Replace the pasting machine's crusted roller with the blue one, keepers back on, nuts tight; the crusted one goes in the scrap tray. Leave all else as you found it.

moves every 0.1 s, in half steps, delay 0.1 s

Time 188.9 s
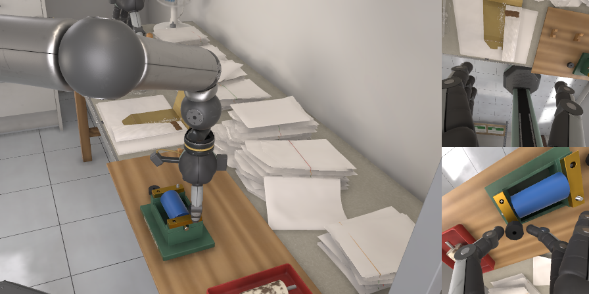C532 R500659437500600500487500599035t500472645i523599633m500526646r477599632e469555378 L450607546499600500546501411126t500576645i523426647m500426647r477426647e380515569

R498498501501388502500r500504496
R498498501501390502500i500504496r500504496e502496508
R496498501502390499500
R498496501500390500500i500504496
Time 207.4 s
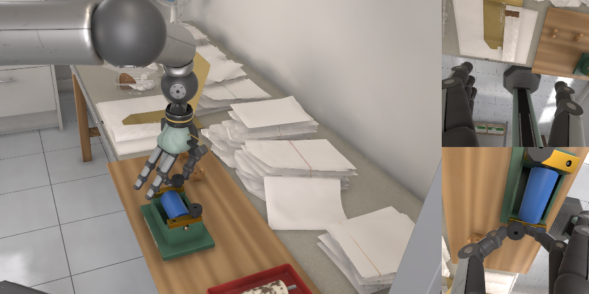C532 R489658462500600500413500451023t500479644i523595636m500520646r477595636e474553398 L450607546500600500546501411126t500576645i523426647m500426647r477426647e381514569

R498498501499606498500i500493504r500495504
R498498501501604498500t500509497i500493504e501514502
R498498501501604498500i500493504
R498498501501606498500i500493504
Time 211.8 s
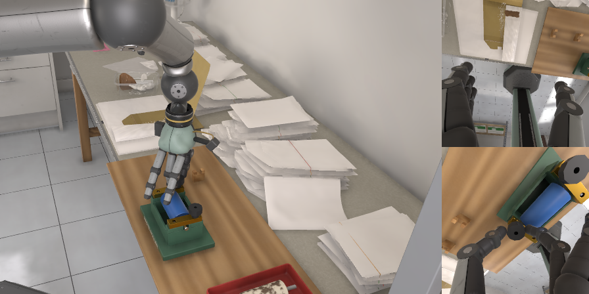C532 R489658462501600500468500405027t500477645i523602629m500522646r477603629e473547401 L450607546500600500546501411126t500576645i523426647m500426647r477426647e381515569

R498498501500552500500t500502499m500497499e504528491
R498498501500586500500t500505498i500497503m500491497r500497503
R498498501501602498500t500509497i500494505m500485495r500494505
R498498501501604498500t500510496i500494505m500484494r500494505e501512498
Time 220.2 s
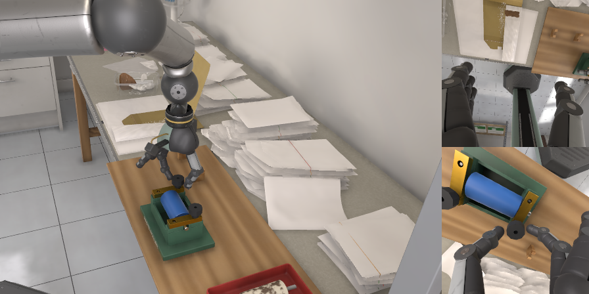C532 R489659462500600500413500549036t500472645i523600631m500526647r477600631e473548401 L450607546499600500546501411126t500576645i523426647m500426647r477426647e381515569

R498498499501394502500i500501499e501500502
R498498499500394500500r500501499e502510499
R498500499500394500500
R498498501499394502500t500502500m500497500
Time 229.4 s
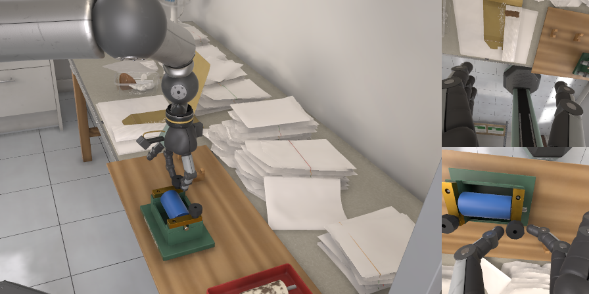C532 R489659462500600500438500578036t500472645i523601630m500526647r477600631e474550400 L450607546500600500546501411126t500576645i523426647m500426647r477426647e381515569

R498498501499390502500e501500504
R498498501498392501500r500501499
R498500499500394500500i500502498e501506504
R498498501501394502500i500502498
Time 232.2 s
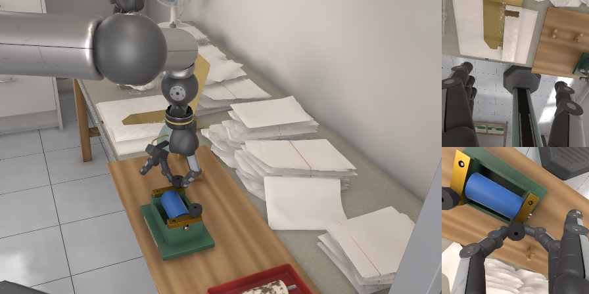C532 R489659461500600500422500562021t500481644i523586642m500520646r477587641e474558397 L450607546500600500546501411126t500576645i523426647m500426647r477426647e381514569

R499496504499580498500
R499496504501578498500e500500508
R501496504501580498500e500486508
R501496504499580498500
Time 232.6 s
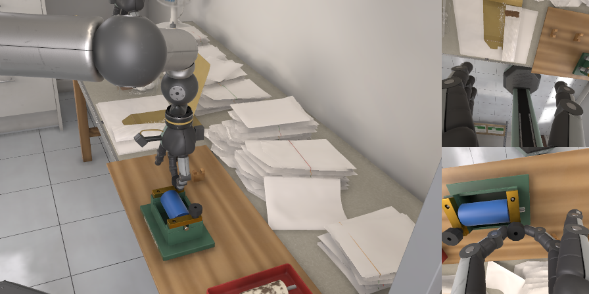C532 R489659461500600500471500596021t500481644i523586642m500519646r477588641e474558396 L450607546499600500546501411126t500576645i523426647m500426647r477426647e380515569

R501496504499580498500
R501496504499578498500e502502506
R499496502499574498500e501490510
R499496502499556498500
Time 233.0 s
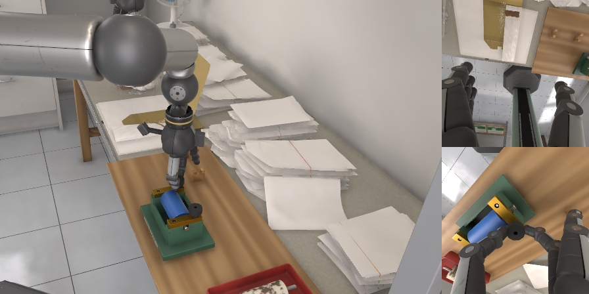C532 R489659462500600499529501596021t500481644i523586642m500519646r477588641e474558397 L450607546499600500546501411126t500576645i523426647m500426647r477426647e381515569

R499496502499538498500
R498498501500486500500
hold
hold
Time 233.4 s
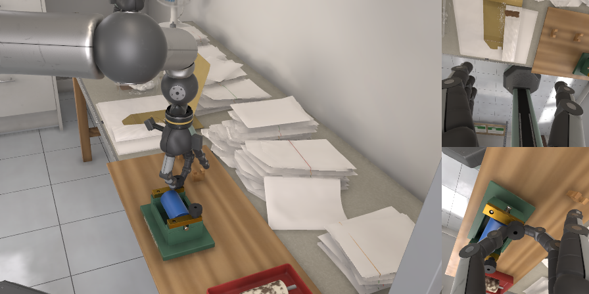C532 R489659462500600500547500588021t500480644i523586642m500519646r477588641e474558397 L450607546499600500546501411126t500576645i523426647m500426647r477426647e381515569

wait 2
Rt500517493i500501499m500474489r500501500
R496500501500500500500t500502500i500501500m500497500
Rt500499500m500500501
Ri500501499m500501500r500500501
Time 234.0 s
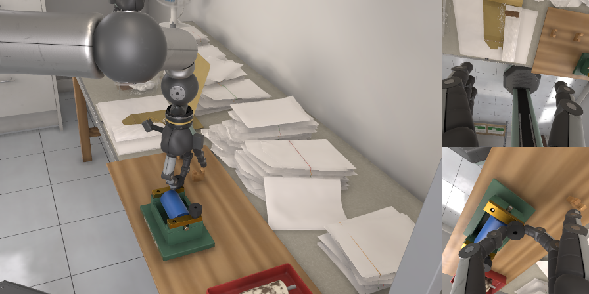C532 R489659462500600500544500590022t500479645i523585643m500519646r477587641e474557397 L450607546500600500546501411126t500576645i523426647m500426647r477426647e381515569

Rt500500499r500498501
R498500499t500500499m500501499r500499500
R498490499t500496499i500502499m500504499r500501499
R498480499t500498500i500506496m500502500r500506496
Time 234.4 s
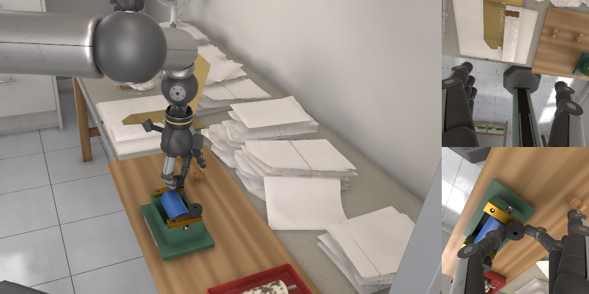C532 R489659462500600500544500590026t500477645i523586642m500521646r477584643e474558397 L450607546499600500546501411126t500576645i523426647m500426647r477426647e381515569

R498460501t500495500i500508495m500505500r500505497e498474501
R498444501t500493500i500510493m500507500r500510493e495450504
R493430498t500490500i500510493m500510500r500515489e491440498
R486422495t500488500m500511500e488438493
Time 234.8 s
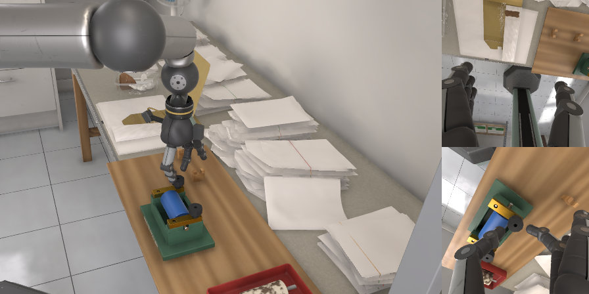C532 R489652462500600500544500590036t500473644i523594637m500526646r477587641e473551396 L450607546499600500546501411126t500576645i523426647m500426647r477426647e380515569

R474422488t500488500i500505495m500511500r500508494e486446485
R462432483t500487500i500504497m500512500r500504496e483450482
R460442482t500487500m500512500r500504496e481450482
R462454481t500487500m500512500
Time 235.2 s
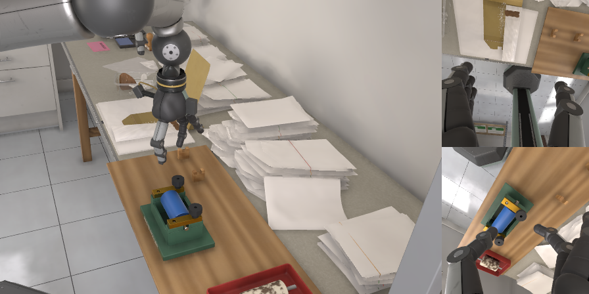C532 R484636460500600500543500590062t500460645i523601630m500540646r477598633e470539392 L450607546499600500546500411126t500576645i523426647m500426647r477426647e380515569

R470468488t500488500m500511500r500503498
R481480493t500488500m500511500r500505496
R491492496t500488500m500511500
Rt500487500m500512500
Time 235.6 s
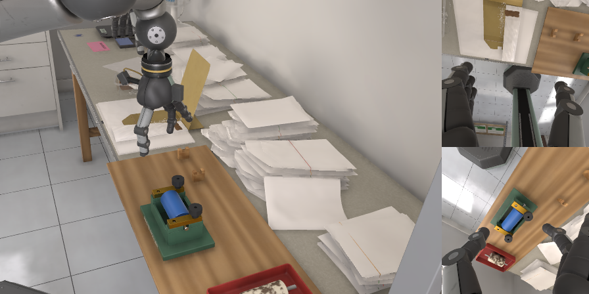C532 R478628457500600500543500590090t500446645i523602629m500554647r477600632e467534388 L450607546500600500546500411126t500576645i523426647m500426647r477426647e381515569

Rt500487500m500512500
Rt500490501m500511500
Rt500492501m500509500
Rt500493500
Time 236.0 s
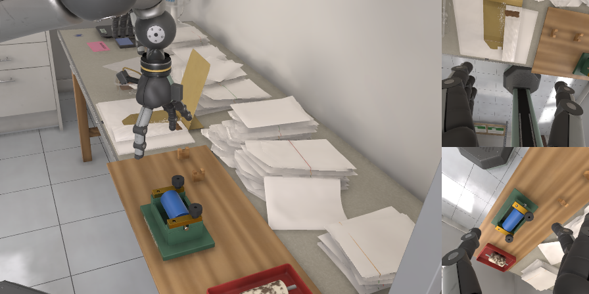C532 R477628457500600500543500590120t500431645i523602630m500569647r477601630e467534388 L450607546499600500546501411126t500576645i523426647m500426647r477426647e381515569

hold
hold
hold
hold
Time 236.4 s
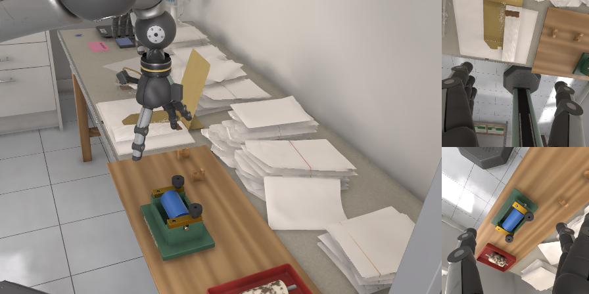C532 R477628457500600500543500590126t500425645i523602630m500574647r477601630e467534388 L450607546500600500546501411126t500576645i523426647m500426647r477426647e381515569

hold
hold
hold
hold
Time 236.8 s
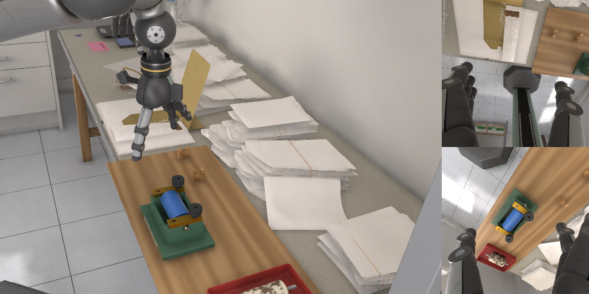C532 R477628457500600500543500590126t500424645i523602630m500574647r477601630e467534388 L450607546500600500546501411126t500576645i523426647m500426647r477426647e381515569

hold
hold
hold
hold
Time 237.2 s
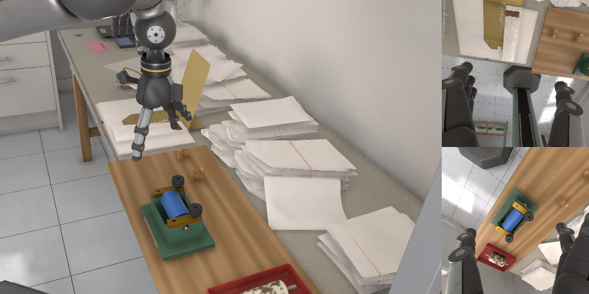C532 R477628457500600500543500590126t500424645i523602630m500574647r477601630e467534388 L450607546500600500546501411126t500576645i523426647m500426647r477426647e381515569

done
